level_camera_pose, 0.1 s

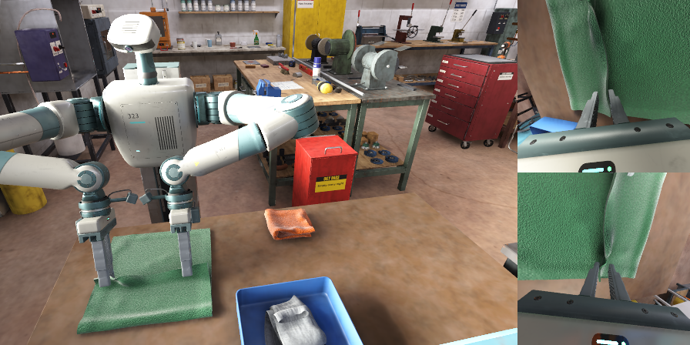R -382 606 543, 8 93 -36, 18 -37 -91, 22. L -186 607 578, 7 93 -36, -18 37 91, 25. Base. Camera 1499, 0 49 87, 100 0 0
R405652386508593464518463409022 L454652394507593464482537591025 B500500500

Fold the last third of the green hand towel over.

R404643391506597474518474405040 L453644400505596474481526595040
